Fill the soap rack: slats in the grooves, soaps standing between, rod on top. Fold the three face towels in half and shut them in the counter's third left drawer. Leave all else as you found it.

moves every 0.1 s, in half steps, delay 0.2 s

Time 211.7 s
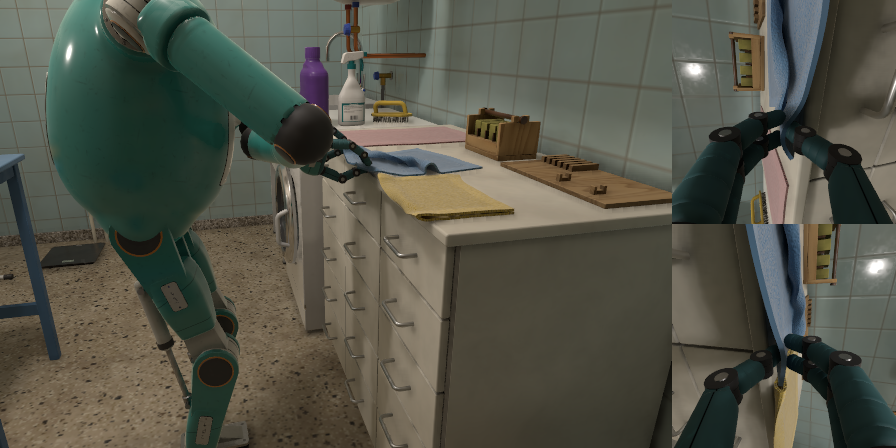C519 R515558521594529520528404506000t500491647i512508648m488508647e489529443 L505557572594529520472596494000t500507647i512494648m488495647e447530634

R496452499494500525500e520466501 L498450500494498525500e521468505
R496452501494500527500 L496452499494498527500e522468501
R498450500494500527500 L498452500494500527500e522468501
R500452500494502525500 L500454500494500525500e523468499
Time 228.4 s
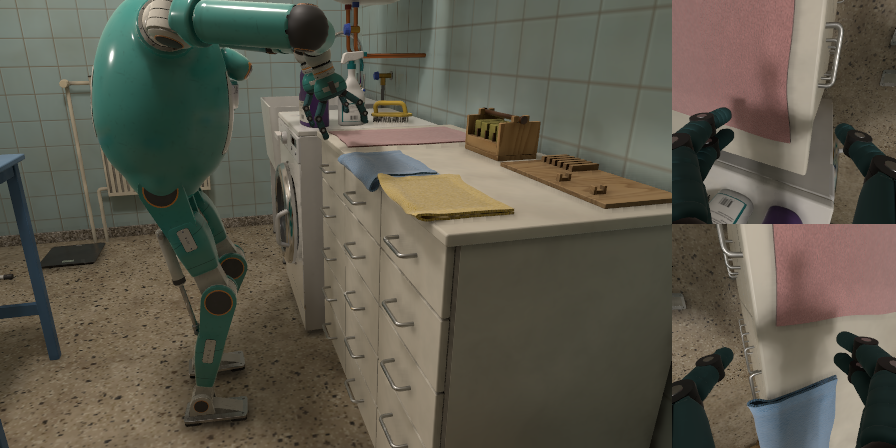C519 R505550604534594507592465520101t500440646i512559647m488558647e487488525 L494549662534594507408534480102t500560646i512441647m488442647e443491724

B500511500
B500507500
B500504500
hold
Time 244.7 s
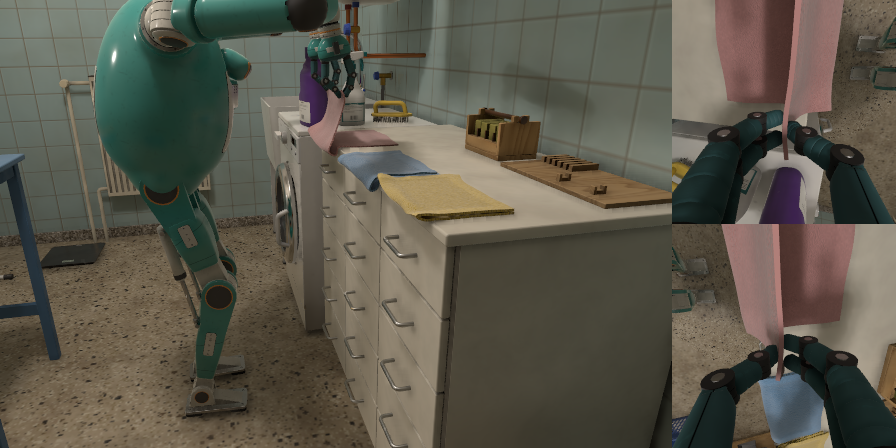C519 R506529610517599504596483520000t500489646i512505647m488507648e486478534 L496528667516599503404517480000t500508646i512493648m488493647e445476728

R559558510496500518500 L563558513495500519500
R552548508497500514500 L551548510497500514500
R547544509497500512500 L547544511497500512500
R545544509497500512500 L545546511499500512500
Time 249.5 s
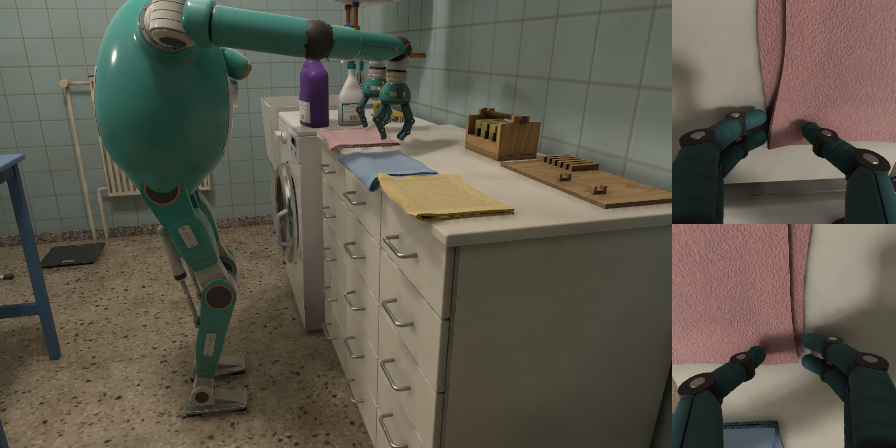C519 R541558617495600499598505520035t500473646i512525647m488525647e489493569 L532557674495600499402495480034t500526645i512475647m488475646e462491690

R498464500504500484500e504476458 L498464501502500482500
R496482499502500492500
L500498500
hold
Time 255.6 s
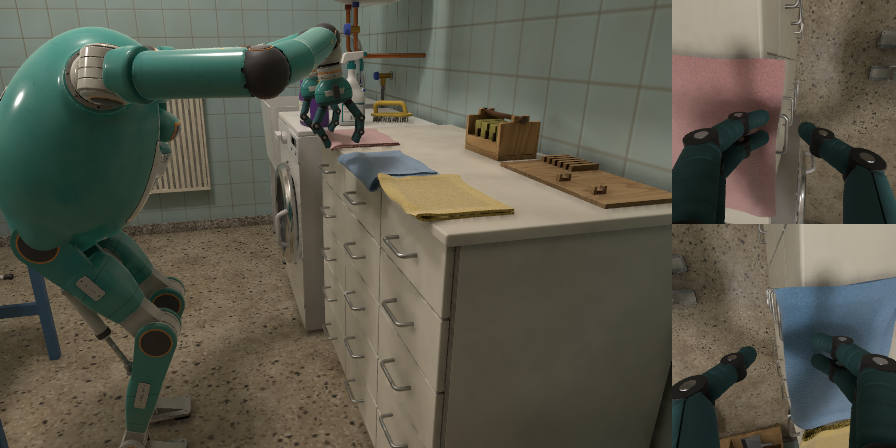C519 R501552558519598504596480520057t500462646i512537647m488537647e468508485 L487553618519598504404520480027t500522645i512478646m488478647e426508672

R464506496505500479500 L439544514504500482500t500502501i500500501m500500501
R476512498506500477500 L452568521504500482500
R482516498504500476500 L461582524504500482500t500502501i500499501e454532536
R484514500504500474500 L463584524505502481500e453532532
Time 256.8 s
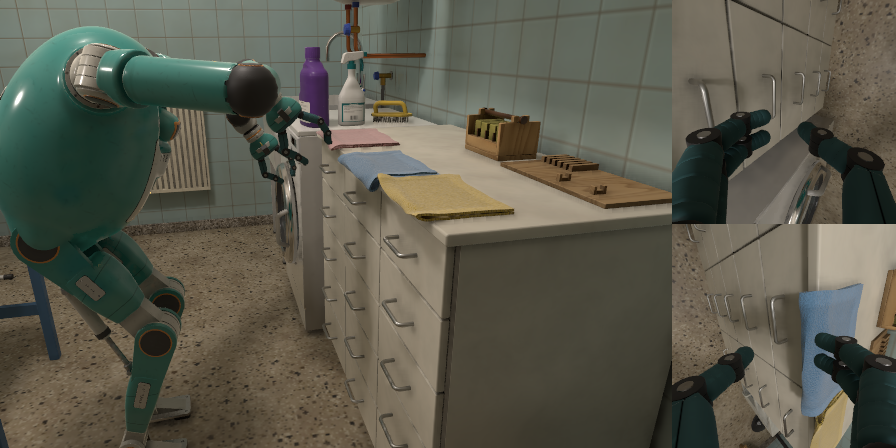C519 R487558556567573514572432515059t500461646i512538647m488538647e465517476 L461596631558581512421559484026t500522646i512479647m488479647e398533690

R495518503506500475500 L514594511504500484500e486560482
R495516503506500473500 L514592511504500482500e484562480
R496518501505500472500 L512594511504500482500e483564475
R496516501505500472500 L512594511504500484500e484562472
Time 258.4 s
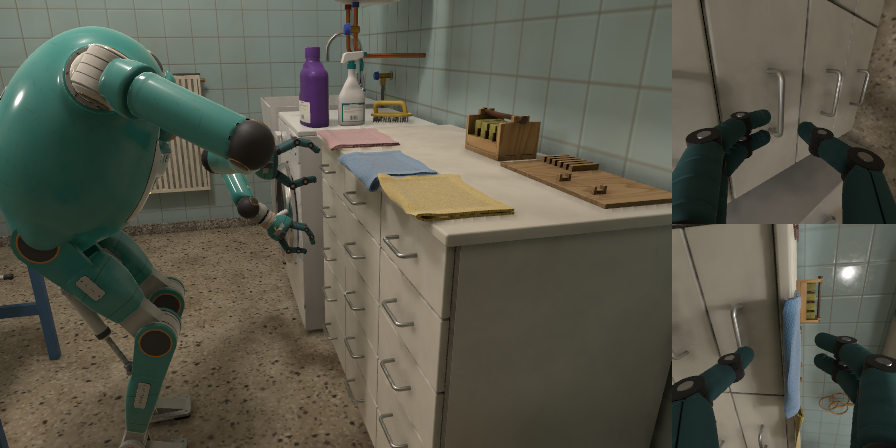C519 R485567558597512520512401502059t500461646i512538647m488538647e461540482 L475653638577562516439578488026t500522646i512479647m488479647e394567671

R500498500 L502498500
R500496500 L502496500
R502494500 L502494500
hold
hold
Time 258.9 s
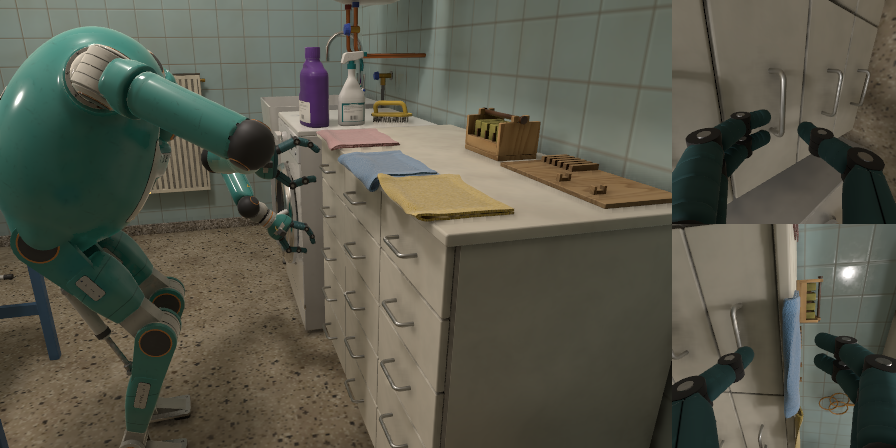C519 R485567558597512520512401502059t500461646i512538647m488538647e462540482 L475653638577562516439578488026t500522646i512479647m488479647e394567671

hold
L519518505
L539534509
L549540512500498500500
L544538513
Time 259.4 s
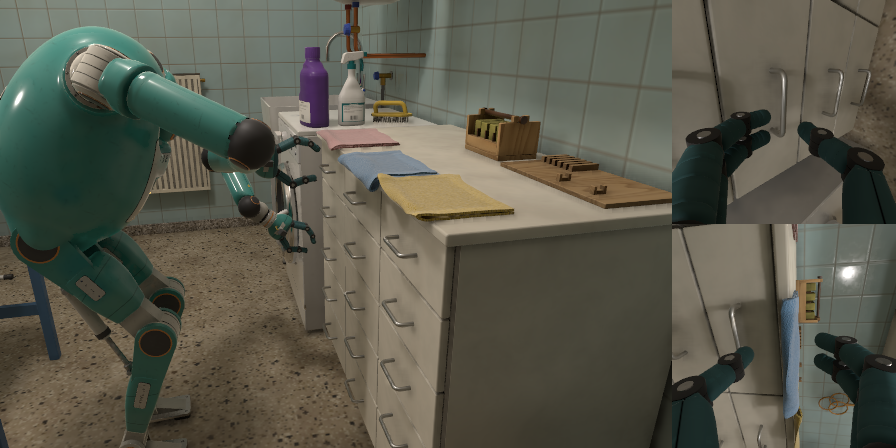C519 R485566558597512520512401502059t500461646i512538647m488538647e462540482 L477654639577562516439578488026t500522646i512479647m488479647e395567670

L535528508500498500500
L523518506
L516514504
L514512503
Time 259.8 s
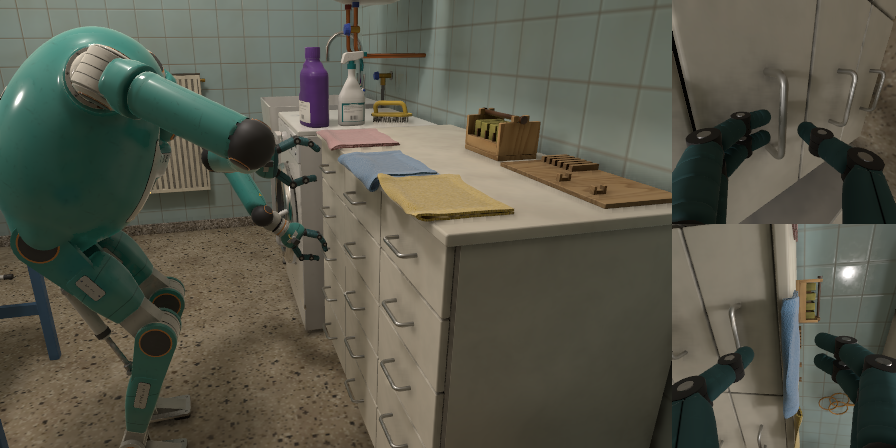C519 R485566558597512520512401502059t500461646i512538647m488538647e462540482 L487662641577562517440579487026t500522646i512479647m488479647e400572660

L510508502
hold
hold
hold
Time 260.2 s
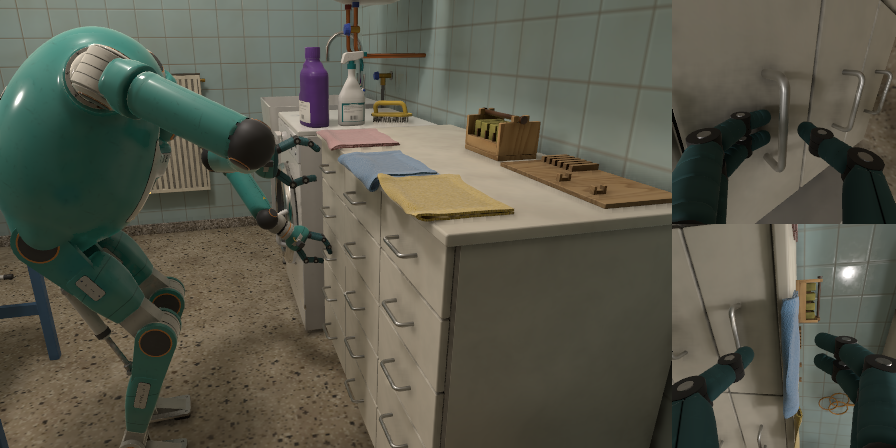C519 R485566558597512520512401502059t500461646i512538647m488538647e462540482 L489664641577562517440579487026t500522646i512479647m488479647e401573658

Lt500494500i500506500m500506500
hold
Lm500506500
Lt500494500i500506500m500506500
Lt500495500i500506500m500506500
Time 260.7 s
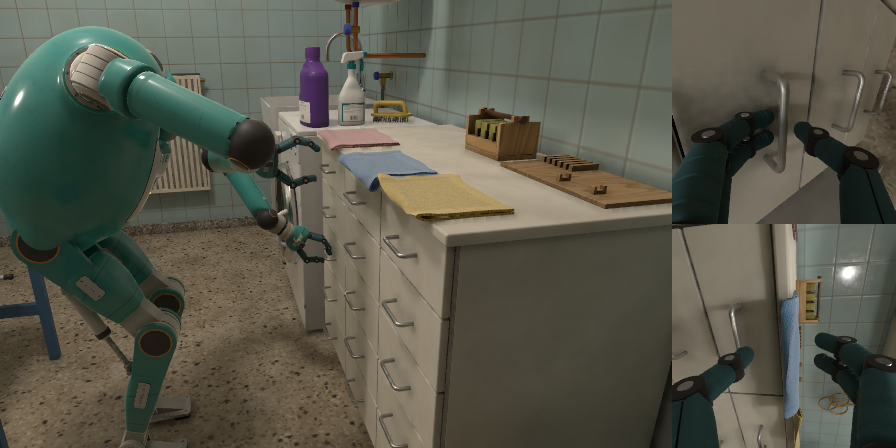C519 R485567558597512520512401502059t500461646i512538647m488538647e462540482 L489664641577562517440579487017t500518646i512483647m488483647e401573658

Lt500495500i500506500m500506500
Lt500494500i500506500m500506500
Lt500495500i500506500m500506500
Lt500494500i500501499m500506499
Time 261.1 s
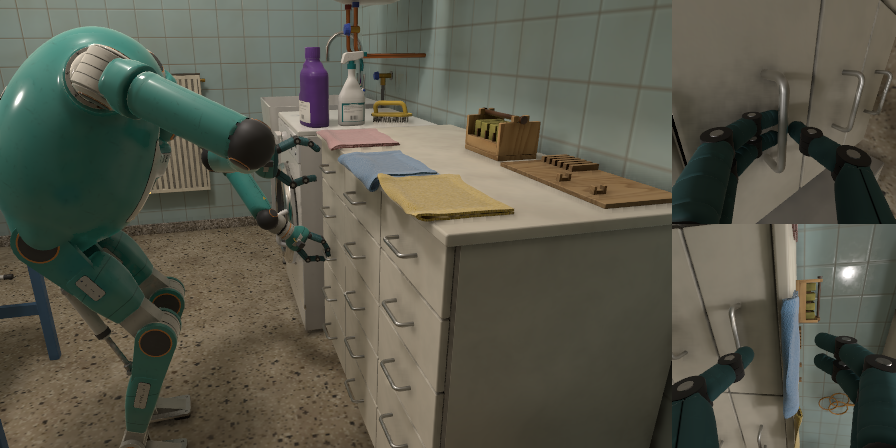C519 R485567558597512520512401502059t500461646i512538647m488538647e462540482 L489664641577562517440579487006t500512646i512489647m488490647e401573658

Lt500496498i500505498m500505498
Lt500487493i500512494m500511494
Lt500480488i500519491m500517491
Lt500479487i500519490m500518490
Lt500479487i500518491m500518491
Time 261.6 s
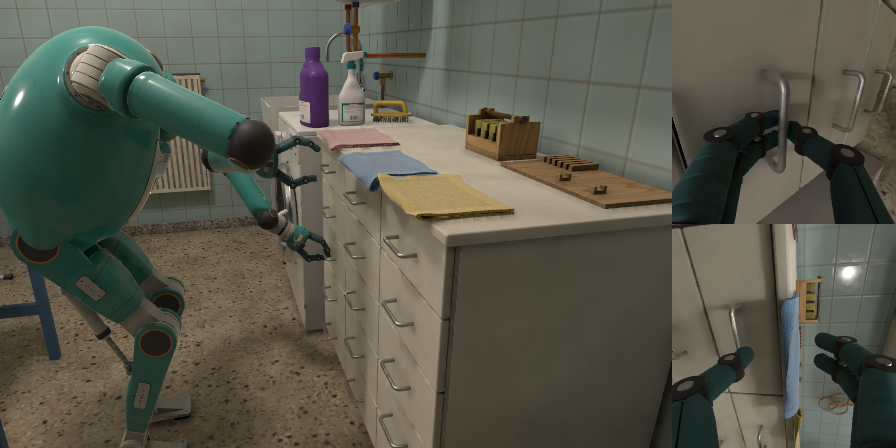C519 R485567558597512520512401502059t500461646i512538647m488538647e462540482 L490664642577562518439579487000t500507645i512493647m488494647e401573657

R498500500 Lt500480488
Li500515493m500514493
Li500514493
L492494498
L482496496e495494513
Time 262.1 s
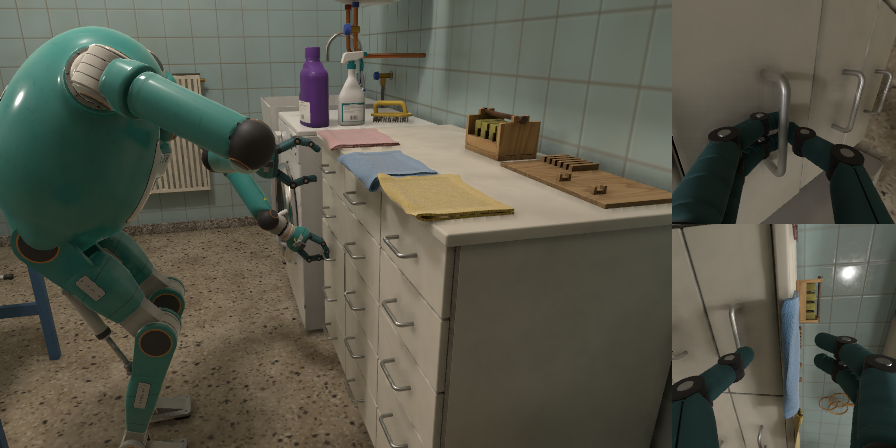C519 R485567558597512520512401502059t500461646i512538647m488538647e462540482 L490665642576562518439578487000t500505644i512497645m488497645e401573657

L477496494
L475496494
L463496491
L446496487
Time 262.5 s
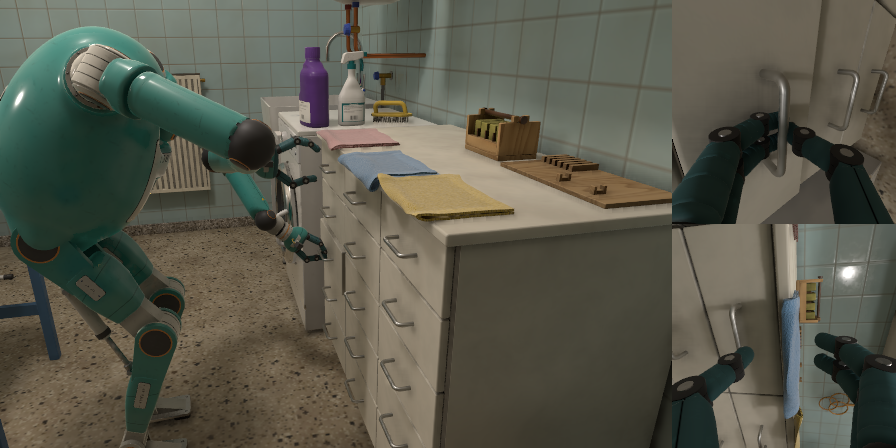C519 R485567558597512520512401502059t500461646i512538647m488538647e462540482 L487665641576562517439578487000t500504644i512497645m488497645e400573659

L434496484
L430496483e462500528
L430496483e465500525
L430496483e464502522
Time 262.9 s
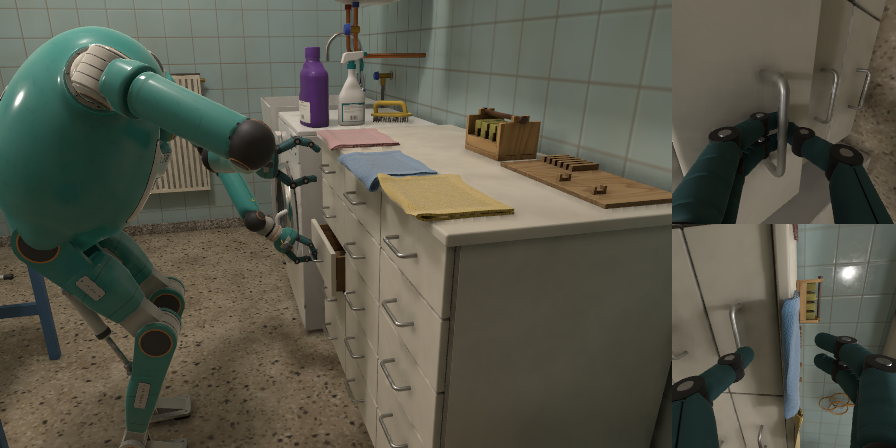C519 R485567558597512520512401502059t500461646i512538647m488538647e462540482 L478665639576562517439578487000t500504643i512497645m488497645e395574662

L429496485e460502519
L429496485e461502517
L429494485e461502515
L428496485e459504515
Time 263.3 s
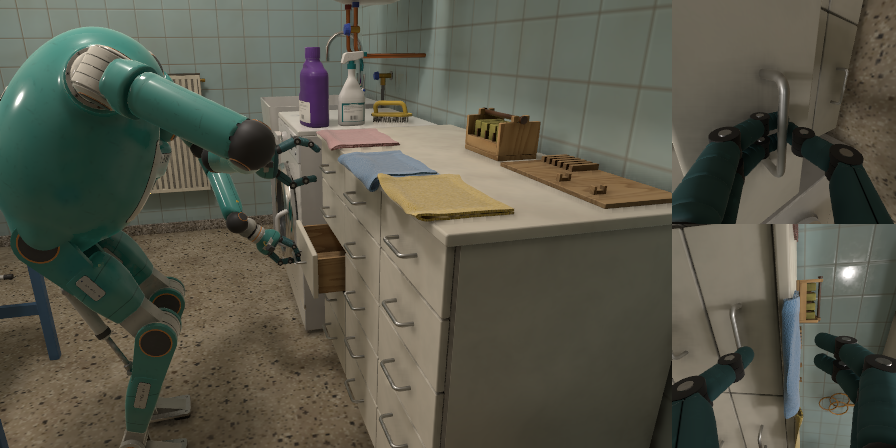C519 R485567558597512520512401502059t500461646i512538647m488538647e462540482 L462665635576562517439578487000t500504643i512497645m488497645e386575667

L428496485e460504513
L428494485e460502511
L428494485e461502509
L429494487e461502507
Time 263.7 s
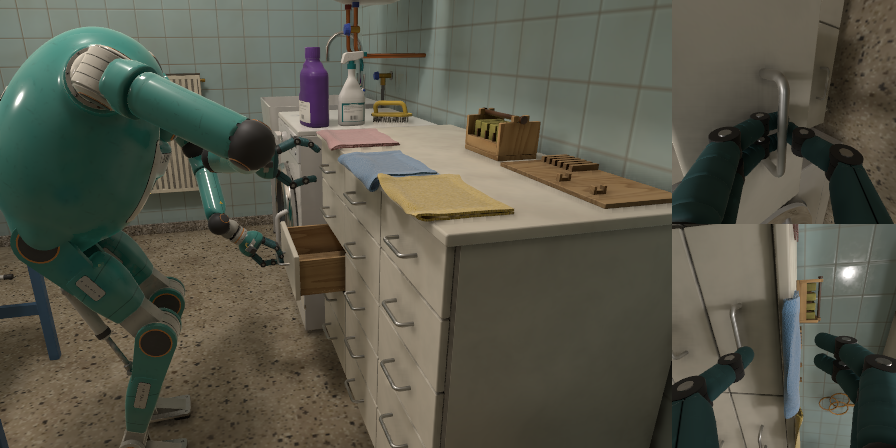C519 R485567558597512520512401502059t500461646i512538647m488538647e462540482 L450665632576562517439578487000t500504643i512497645m488497645e380576668

L445494491e470502507
L468494496
hold
hold
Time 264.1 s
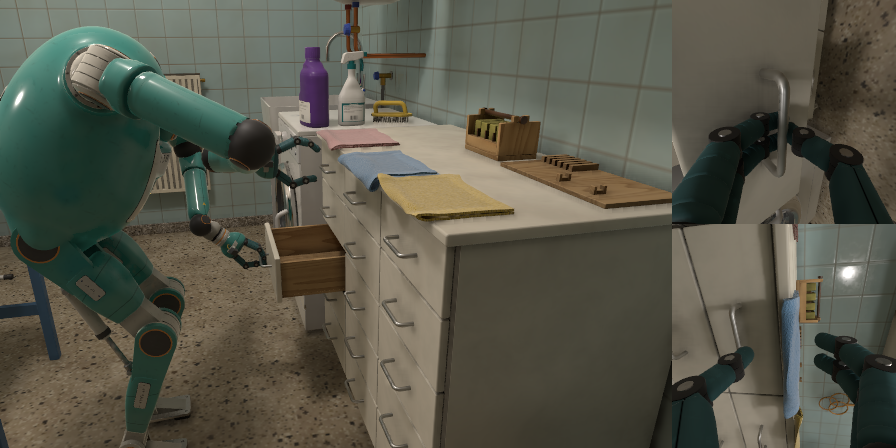C519 R485567558597512520512401502059t500461646i512538647m488538647e462540482 L437665629576562517439578487000t500504643i512497645m488497645e373576669

hold
E500509
E500532
E500563
E500586
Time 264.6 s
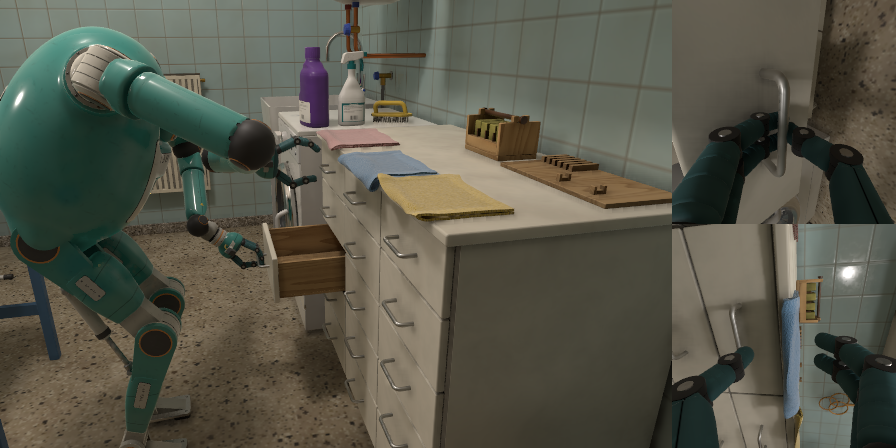C519 R485567558597512520512401502059t500461646i512538647m488538647e462540482 L436665629576562517439578487000t500504643i512497645m488497645e373577669

E500590
E500570
hold
hold
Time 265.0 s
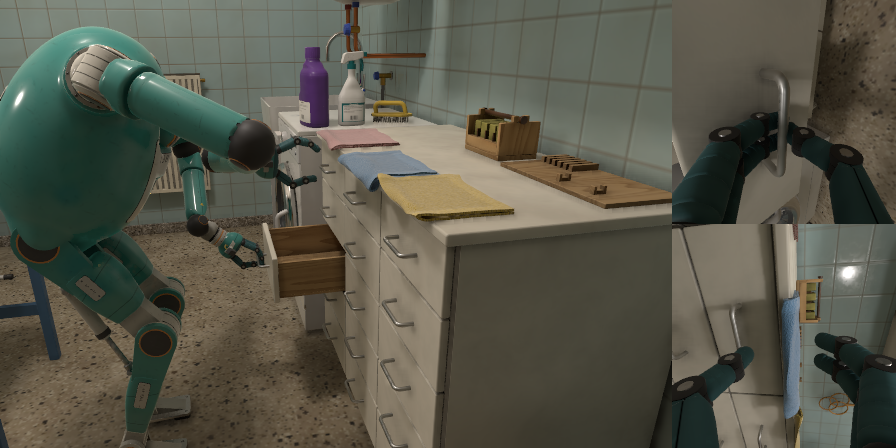C519 R485567558597512520512401502059t500461646i512538647m488538647e462540482 L436665629576562517439578487000t500504643i512497645m488497645e373577669

hold
Lm500513493
Lm500512493
Lt500482489m500513493
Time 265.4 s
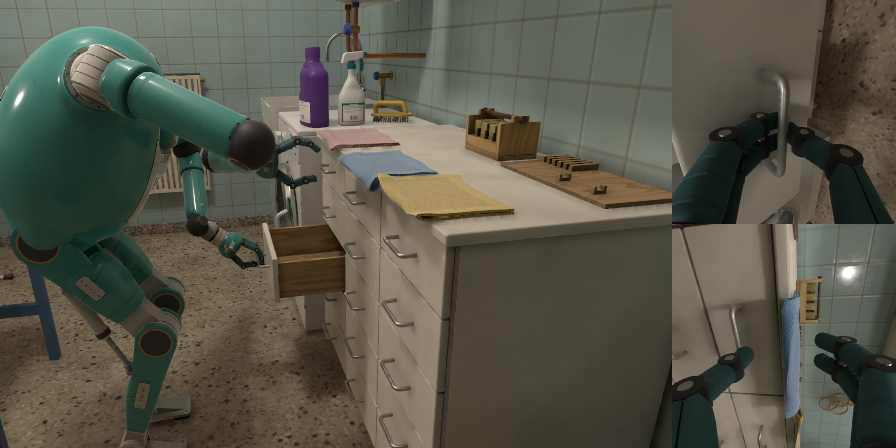C519 R485567558597512520512401502059t500461646i512538647m488538647e462540482 L436665629576562517439578487000t500504643i512497645m488497645e373577669

Lt500483489i500513493m500512493
L482496500t500482489i500514493m500513494
L455496491
L431498486
L424500482t500481489i500515492m500514493e463504499
L432500484e469504499
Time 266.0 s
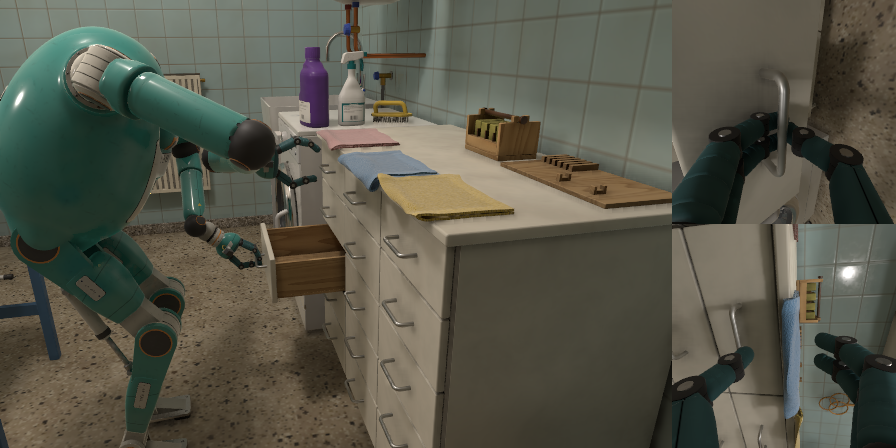C519 R486567558597512520512401502059t500461646i512538647m488538647e462540482 L433665628576562517439578487000t500504643i512497645m488497645e370577669

L444498487e473502500
L455498489m500516491
L459498490
L467498492
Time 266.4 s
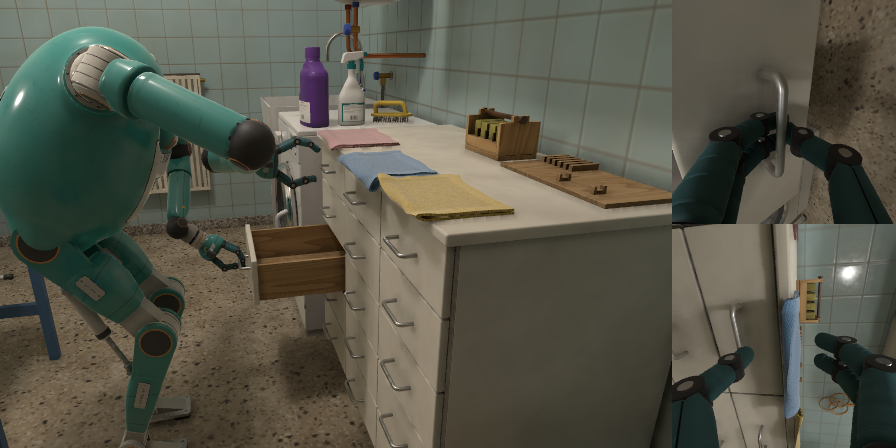C519 R485567558597512520512401502059t500461646i512538647m488538647e462540482 L420666625576562517439578487000t500503643i512497645m488497645e364578669

L479496495
Lm500515492
Li500515492
hold
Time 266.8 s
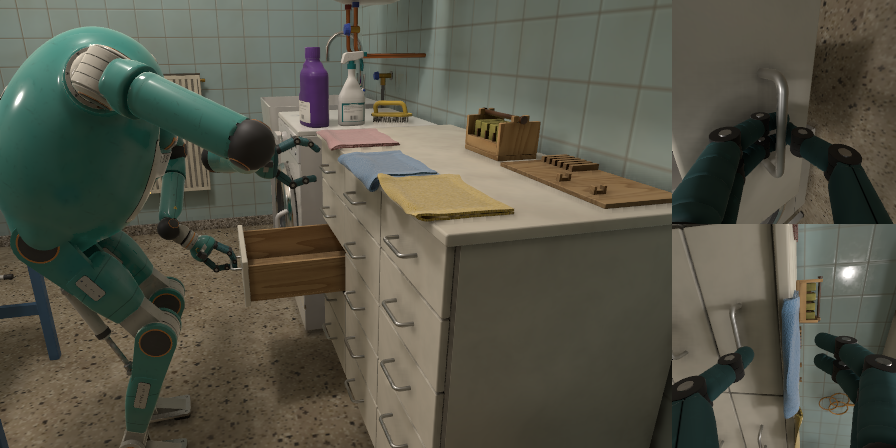C519 R485567558597512520512401502059t500461646i512538647m488538647e462540482 L415666624576562517439578487000t500503643i512497645m488498645e361579668

L490496498i500516492
L484496496t500483490
L479496495
L477496494i500516491
L477498494
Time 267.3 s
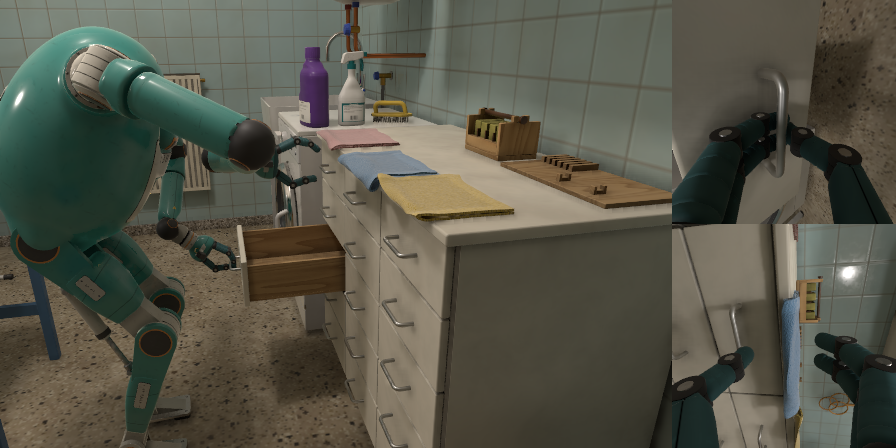C519 R485567558597512520512401502059t500461646i512538647m488538647e462540482 L413666624577562517439579487000t500503643i512497645m488498645e360579668

L477498494
L481496495
hold
Li500516491m500515492
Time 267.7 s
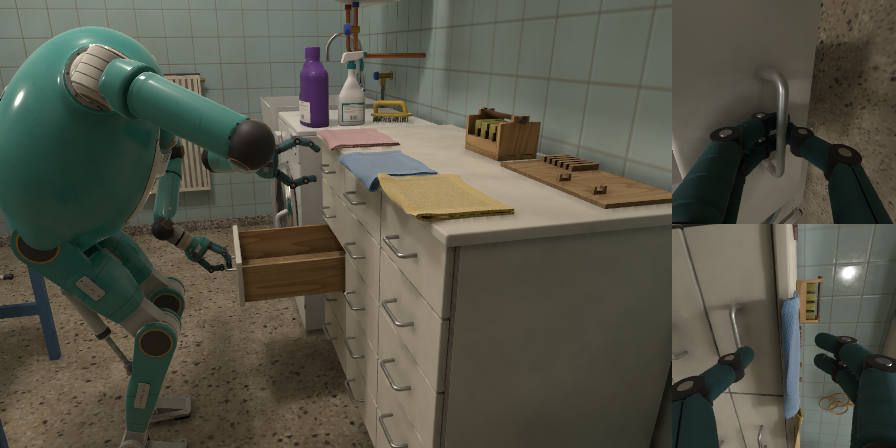C519 R485567558597512520512401502059t500461646i512538647m488538647e462540482 L410666623577562517440579487000t500503643i512497645m488498645e358579668

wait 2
L488498497t500483490i500517490
L482498496
L479496495
L481496495e496500501
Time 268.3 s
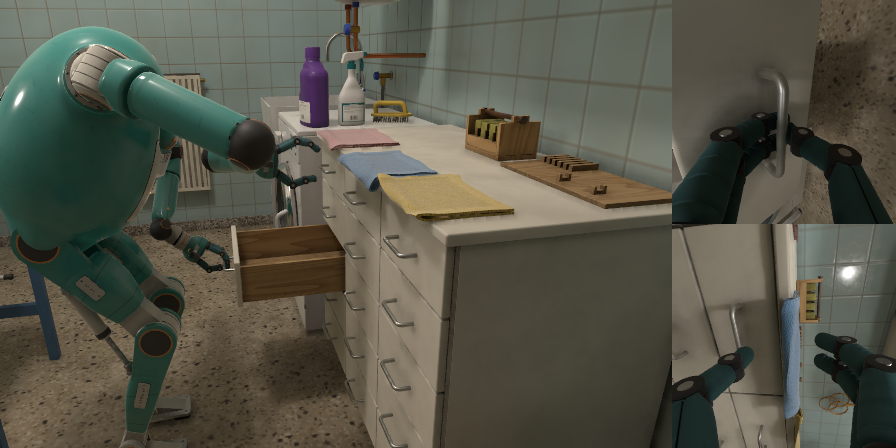C519 R485567558597512520512401502059t500461646i512538647m488538647e462540482 L409666623577562517440579487000t500503643i512498645m488498645e357579667

L481498495e498500501
L482498496
L486496497t500483491
Lt500484491i500515492
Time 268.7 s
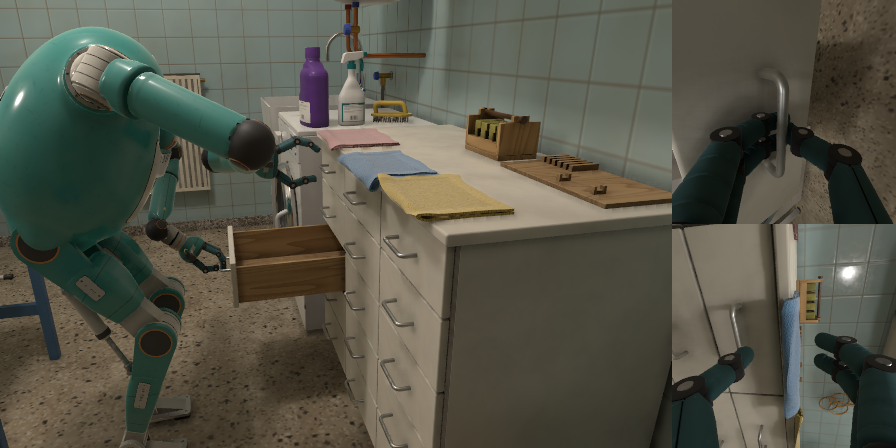C519 R485567558597512520512401502059t500461646i512538647m488538647e462540482 L406666622577562517439579487000t500503643i512498645m488498645e356580667

L492498498
Lm500515492
Lt500487493i500512494m500512494
L496498499t500496498i500504498m500504498
L498498500t500501500i500499500m500499500
Lt500505500i500495500m500495500
Lt500514501i500487500m500486500
L500498500t500515501i500486500m500486500
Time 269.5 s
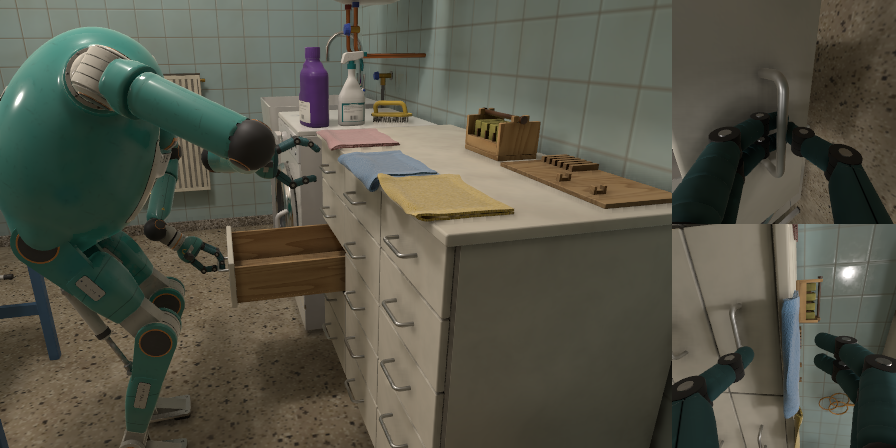C519 R485567558597512520512401502059t500461646i512538647m488538647e462540482 L405666622576562517439578487000t500504644i512496646m488496646e356580667

Lt500513501i500487501m500487501
hold
hold
L484486498
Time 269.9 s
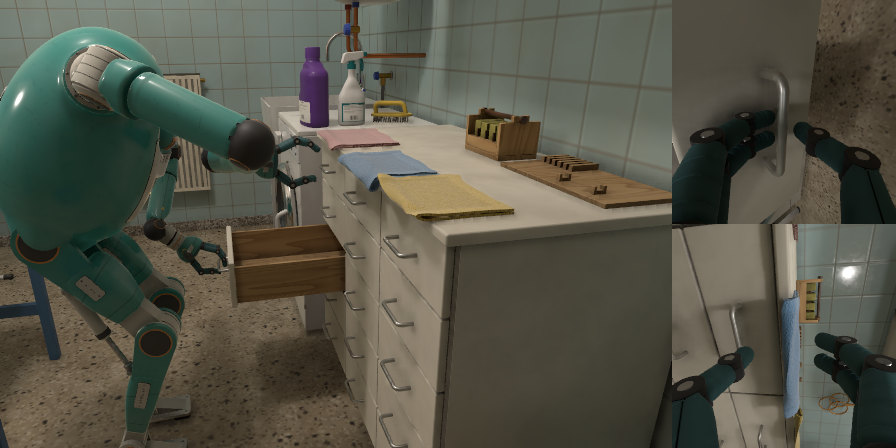C519 R485567558597512520512401502059t500461646i512538647m488538647e462540482 L405665622576562517439578487020t500519645i512482646m488483646e356580667

L468474495
L459468490
L463464489
L479442495e489480522
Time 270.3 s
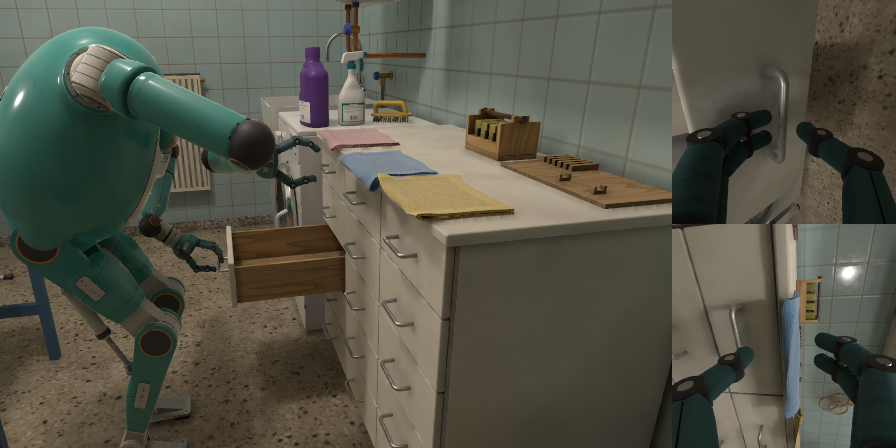C519 R485567558597512520512401502059t500461646i512538647m488538647e462540482 L400661621576562517439578487024t500521645i512480646m488480646e352578669

L494420499e500470535
L502408499500502500500e499466537
L505406497e498468534
L504406499e497470530
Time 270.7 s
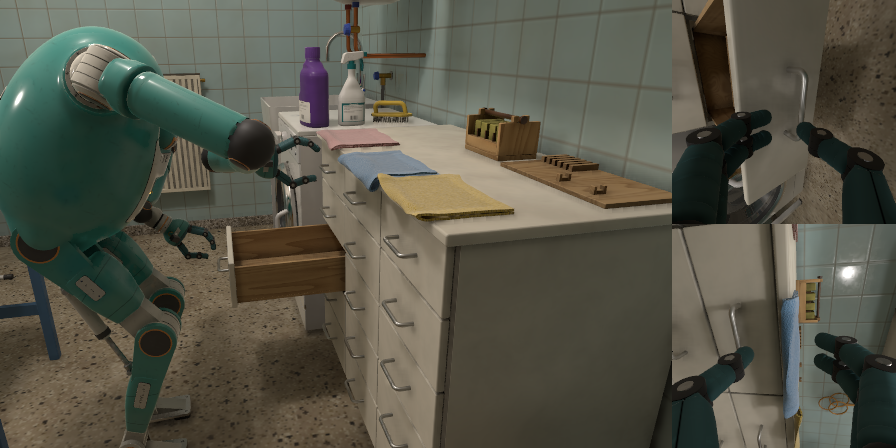C519 R485567558597512520512401502059t500461646i512538647m488538647e462540482 L397645620576562517439578487024t500521645i512480646m488480646e351572675

L509406498500502498500e500472527
L530416495501502494500e510482519
L553426492502500490500e523496508
L563430493503500488500e530502503
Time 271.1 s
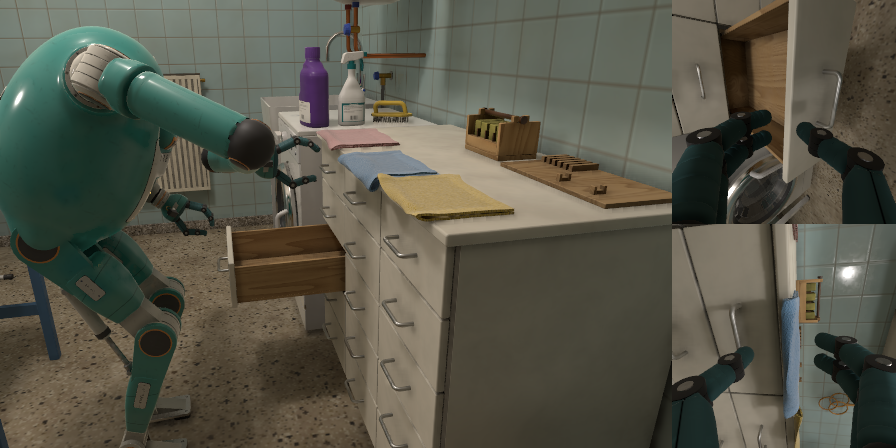C519 R485567558597512520512401502059t500461646i512538647m488538647e462540482 L400626619577562516440579488024t500521645i512480646m488480646e351567681

L565432493503500488500e533504502
L563432492502500490500e535504498
L560436492500500490500e538504497
L543456494
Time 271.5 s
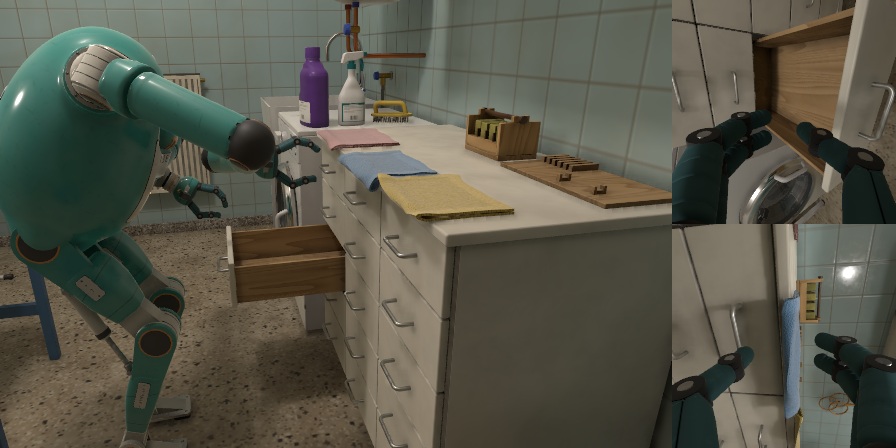C519 R485567558597512520512401502059t500461646i512538647m488538647e462540482 L412613618581556517445583489024t500521645i512480646m488480646e357567681

L521478497501500496500
L511488496
L509492478496502499500e442522476
L512490474494502499500e366534452
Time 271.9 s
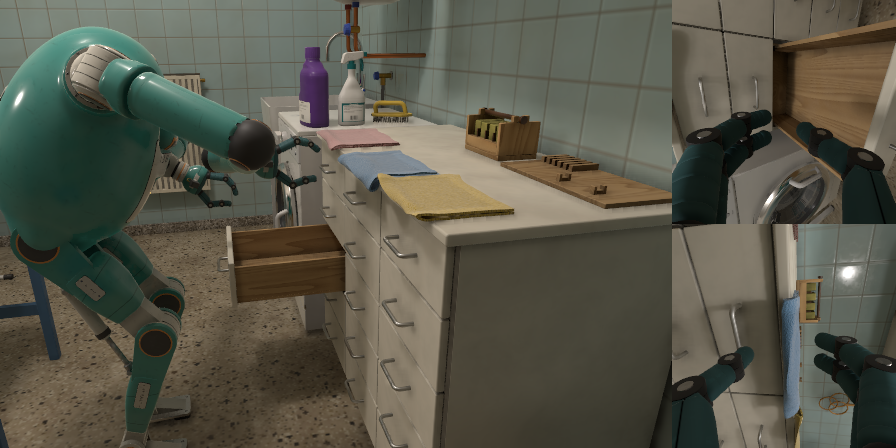C519 R485567558597512520512401502059t500461646i512538647m488538647e462540482 L419604616583553517449585489024t500521645i512480646m488480646e363568680

L510488502501500496500e323524433
L508490510e329516414
L510490500e350516388
L509488504502500499500e369506370
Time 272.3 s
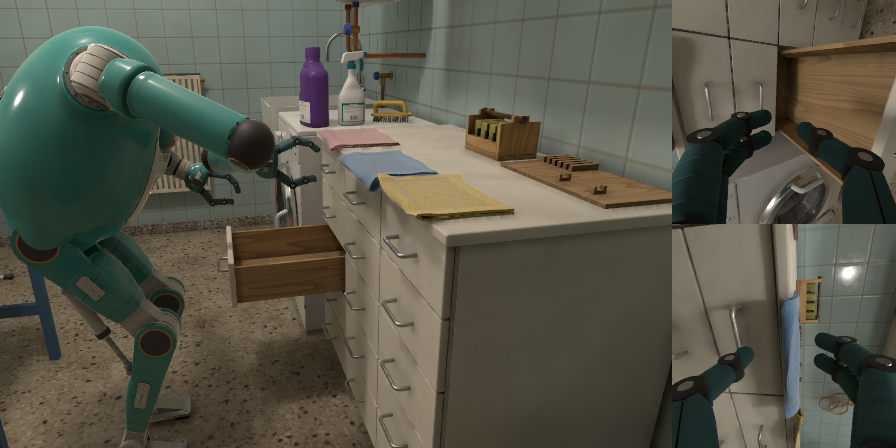C519 R485567558597512520512401502059t500461646i512538647m488538647e462540482 L422602614584552516449586489024t500521645i512480646m488480646e331574667

L507492506e384498355
L507492497500502498500e408492340
L508490500500500498500e432486330
L523478508504498493500e469490345
